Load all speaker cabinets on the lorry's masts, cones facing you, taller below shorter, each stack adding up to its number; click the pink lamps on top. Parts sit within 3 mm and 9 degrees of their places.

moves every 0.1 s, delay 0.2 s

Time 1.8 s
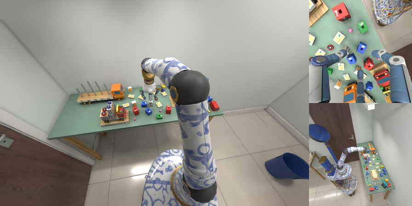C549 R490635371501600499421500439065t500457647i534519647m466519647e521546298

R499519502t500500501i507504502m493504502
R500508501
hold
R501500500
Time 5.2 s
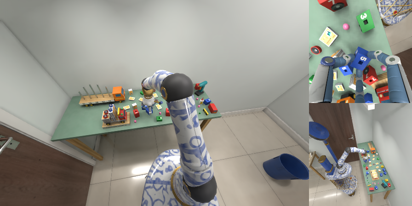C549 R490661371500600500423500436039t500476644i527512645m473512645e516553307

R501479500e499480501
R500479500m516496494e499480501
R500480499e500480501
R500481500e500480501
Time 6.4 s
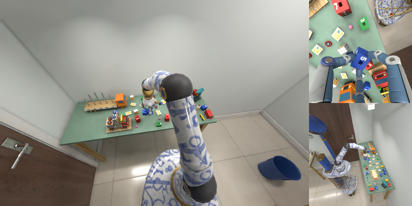C549 R490663370500600500423500436039t500476644i527512646m473512645e516554308

R500494500
R500489499i483496494
R501481496
R502477490
R503480481
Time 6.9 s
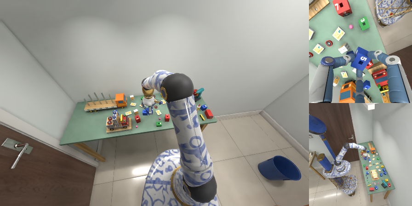C549 R490660370500600500423500436039t500477644i527512646m473512645e516553307

R504488476m517496494
R503495481
R502498489499500500500
R501500495
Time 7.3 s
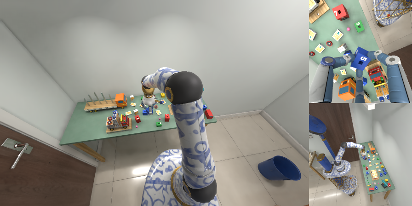C549 R491653364500600501423500436039t500477644i527512646m473512645e519547300

hold
hold
Ri482497494
B501501501
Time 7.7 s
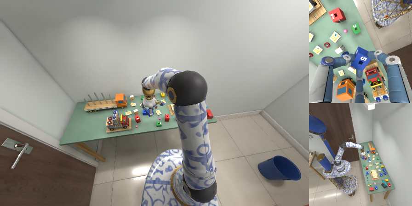C549 R491653360500600500423500436039t500477644i527512646m473512645e520546298

Rm517497495 B506506504
B513514508
Rm517497494 B520522513
Rt500503499i483496494 B527529518
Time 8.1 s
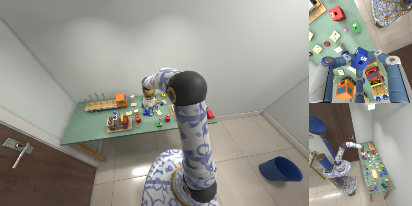C549 R491652361500600500423500436039t500477644i527513646m473512646e520546298

B532535521
B537540524
R499500501 B540544526
B541546528
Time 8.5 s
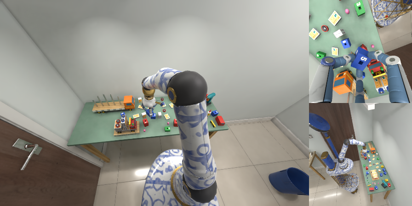C549 R491652361500600500423500436039t500477644i527513646m473512646e522546296

Rm518497494 B541547528
B541545527
B538542525
B535538523
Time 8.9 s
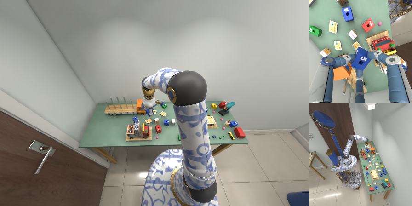C549 R491652361500600500423500436039t500477644i527513646m473512646e523546296

B529533520
B524526516
B517518511
B509509506
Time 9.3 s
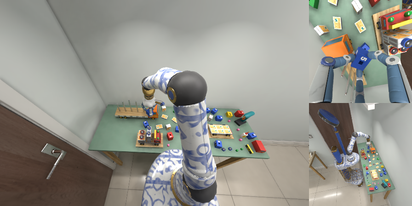C549 R491653360500600500423500436039t500477644i527513646m473512646e522546297

hold
hold
hold
hold
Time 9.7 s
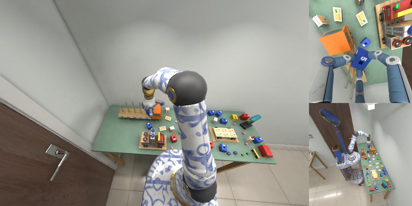C549 R491652361500600500423500436039t500477644i527513646m473512646e520546298

hold
Rm518498494
hold
hold
R500495500m518497494
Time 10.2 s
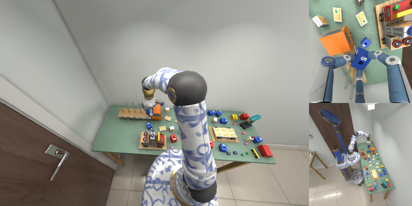C549 R491652361500600500423500436039t500477644i527513646m473512646e520546298

R500488500i482496494
R500477500500503500500
R500469501500507500500
R499472504500516500500
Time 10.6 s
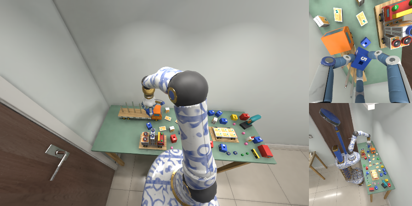C549 R491650361500600500423500436039t500477644i527513646m473513646e520545297

R497482508499525500500
R496491511499533500500
R496497511500538500500
R496500511500540500500
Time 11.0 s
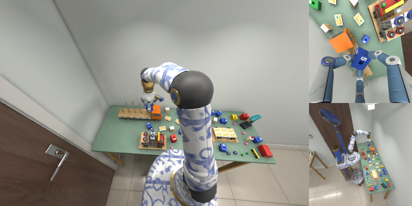C549 R491640363500600500411500455039t500477644i527513646m473513646e520544294

R496500512500540500500
R496500513500541500500
R496500512501541500500
R496500511500541500500
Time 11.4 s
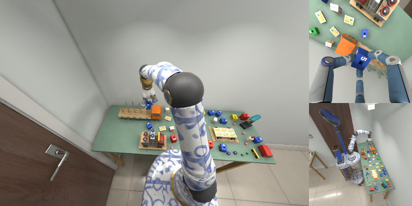C549 R489639367500600500401500510039t500477644i527513646m473513646e517546297

R496500512500540501500e486508505
R496500512500540501500
R495499511501540500500i482497494
R496499512501541500500t500502499
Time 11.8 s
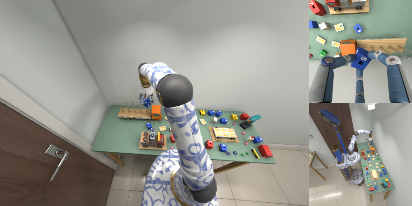C549 R487639373500600500424500565039t500477644i527513646m473513646e512550300

R496500512500540500500
R497500511500536501500
R497500509500531500500
R498500505500521500500
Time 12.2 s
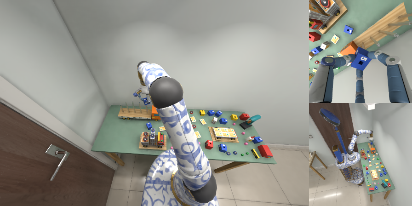C549 R486639377500600500467500594039t500477644i527513646m473513646e507553302

R499500503500511500500
R500500501
hold
hold
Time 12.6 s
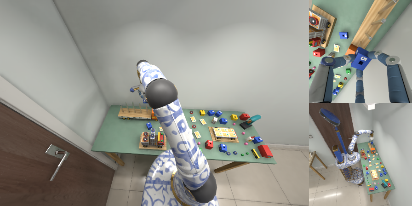C549 R485639380500600500506500600039t500477644i527513646m473513646e504556304

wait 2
R499503500502502500500
R498507500503503499500
R498513499503503499500
R499518500502503499500
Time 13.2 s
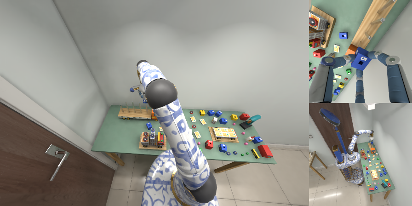C549 R485639381500600500507500600039t500477644i527513646m473513646e504556304

R500517500
R500511500
hold
hold
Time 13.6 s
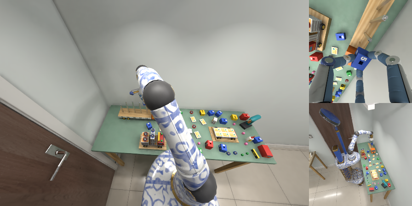C549 R484646381502600503511496599039t500477644i527513646m473513646e502557304

hold
R500500500
hold
Rt500502500
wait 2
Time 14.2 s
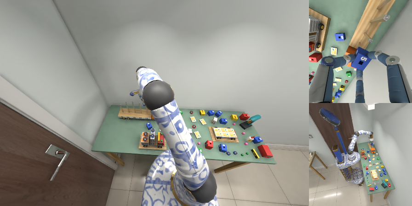C549 R484647381502600504511496599039t500477644i527513646m473513646e502557304

R500501500
R500503500499499500500t500502499
R500505500
R500505500
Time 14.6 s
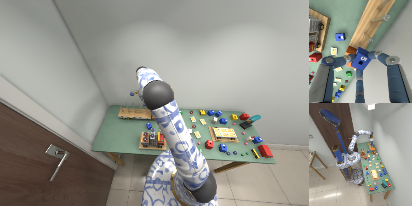C549 R484648381502600503511496599039t500477644i527513646m473513646e502557304

R500505499
R500505499i481497493
R500506500
R501506500
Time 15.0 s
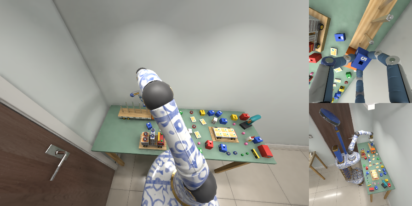C549 R484650380502600503510497599039t500477644i527513646m473513646e502558305

R501505500i482497494
R500505500
R500504500
hold
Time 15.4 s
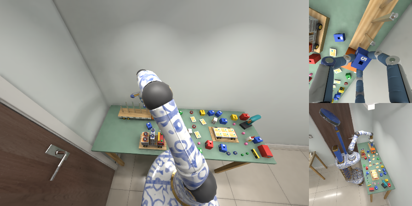C549 R484652380502600503510497599039t500477644i527513646m473513646e501559305

hold
hold
R500502500
R500506500
R500515500
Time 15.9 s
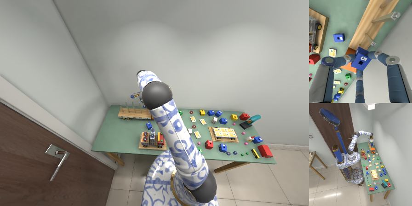C549 R484653380502600503510497599039t500477644i527513646m473513646e501559306

R500522500i487496496m513496496
R500526500t500501500i495499499m505499499
R500525500t500499500i501500500m500501500
R500518500t500499500i501501500m499501500e494508503
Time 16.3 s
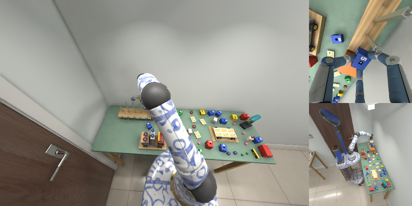C549 R484661380502600503510497599039t500477644i527513646m472512646e500561307

R500509500i499500500m501500500
R500504499i500501500m501500500
Rt500496500i503502500m498502500
Rt500490501i505505500m495505500
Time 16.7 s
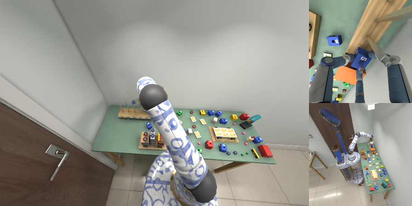C549 R484667381502600503510497599043t500476644i529513646m471513646e498565309

Rt500490502i505506500m495506500
Rt500492501i501503500m498504500
Rt500496501m501501500
hold
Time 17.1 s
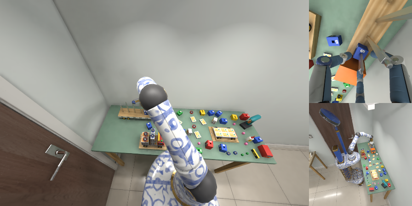C549 R484667380502600503510497599057t500466646i534518646m467518646e498565309

hold
R500495500
R501489500
R504477499
R510466499t500498500i500501500m499501500
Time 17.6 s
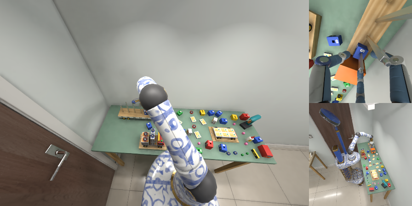C549 R484666380502600503510497599058t500463646i533518646m468518646e498564309

R526464498
R543470497500501500500
R557481496
R563492495499501500500
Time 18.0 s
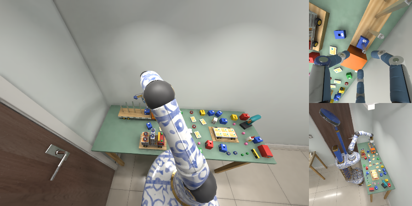C549 R492653380502600503510497599060t500462646i533519646m467519646e503558305

R566498494
R568500494499501500500
R568500494e523494501
R567500495500502499500
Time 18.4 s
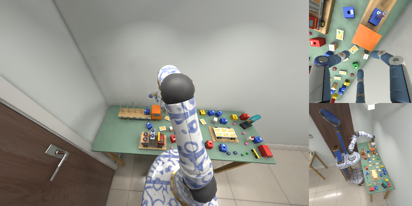C549 R518650377501600503512497599060t500461646i533519646m467519646e515551303

R566500495
R567499494499501500500
R568499494499501500500
R567500495
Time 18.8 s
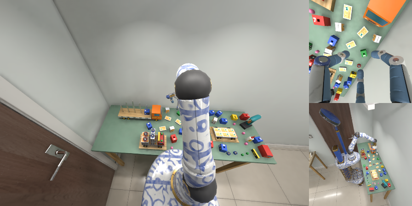C549 R547650375501600502514498599060t500461646i533519646m467519646e525548304

R567500495500501499500
R567500494499502499500
R567500494
R567500494500501500500e529513513
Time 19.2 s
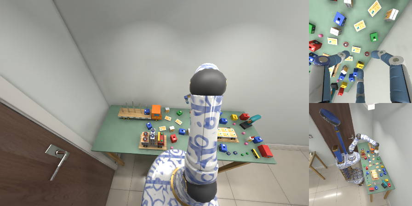C549 R575650372500600501515499599060t500461646i533519646m467519646e537549307

R567500494500501500500
R567500494
R567500494500501499500
R567501494
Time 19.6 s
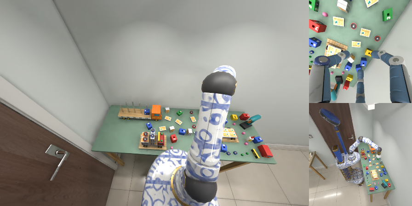C549 R604650369500600500517500599060t500461646i533519646m467519646e551555313

R567508494500501500500
R565518494500501500500
R559533495
R549544496501501499500
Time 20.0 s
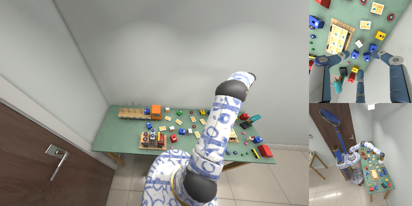C549 R632652366499600500518501598060t500461646i533519646m467519646e569566317

R533548498
R517542499
R505529501
R500515502
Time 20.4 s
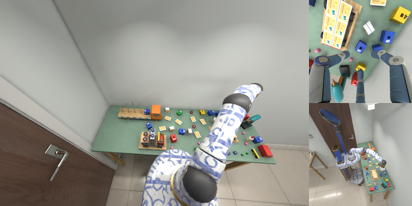C549 R650670364499600500519500598060t500461646i533519646m467519646e586585318

R499506501
hold
hold
R500499500
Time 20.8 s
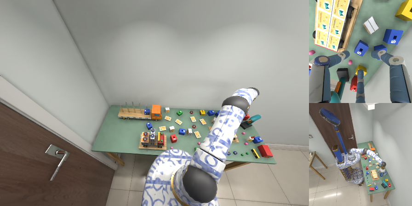C549 R651676365500600500519500598060t500461646i533519646m467519646e588589319

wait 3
R499501500500501500500
R498504499
R497511498
R495517497499501500500
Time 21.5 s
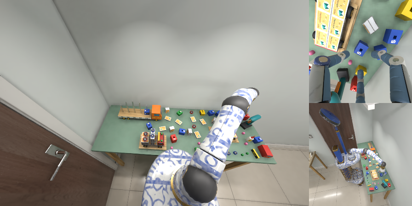C549 R651676365500600500520500598060t500461646i533519646m467519646e587589319

R496522498e497509506
R497524498500501500500
R499523499
R499520499t500502500i498499500m502499500
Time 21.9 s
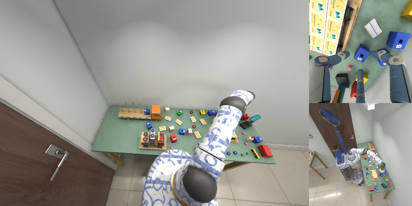C549 R649684364500600499521501598060t500461646i533519646m467519646e587591321

R500513500t500508500i493496500m507496500
R500507500t500511500i490494500m510494500
Rt500511500i490494500m510494500
Rt500499500i499500500m502500500
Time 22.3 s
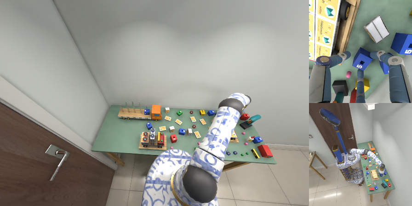C549 R649691363500600500521500598051t500466646i529517646m470517646e587595321

Rt500500498i494498497m507498497
Rt500505497i488494494m513494494
Rt500510496i483492493m517492493
hold
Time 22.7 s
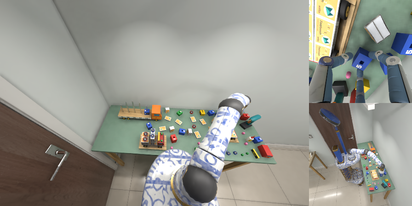C549 R649692363500600500521500598045t500471645i528514646m472514646e587595322

Rt500504499i484495495
R500498500
R500495500
R498487500500499500500
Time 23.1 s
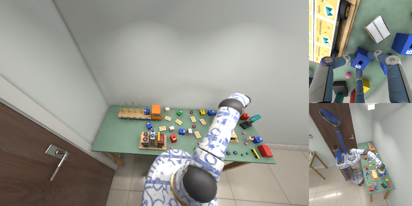C549 R649692363500600500521500598039t500477643i527511645m473511645e587595322

R495473501500498500500
R486459501500493500500
R470449502500485500500i484496495
R453444504499478500500
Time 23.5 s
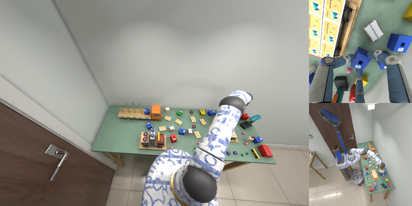C549 R647684364500600500519500598039t500477644i527511645m473511645e586591321

R440441506499472500500m516496495
R434441506499468501500e454448483
R431441506499466501500
R431445506499467501500
